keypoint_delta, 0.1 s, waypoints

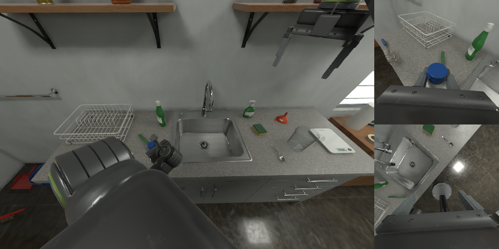R 316 139 366, 0 100 0, 72 0 -69, 110. L -188 556 391, -61 51 60, 70 0 72, 40. Camera 1653, 0 71 71, 100 0 0

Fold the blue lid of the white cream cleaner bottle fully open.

R500499499500500501500500501 L496495503503521482517521497
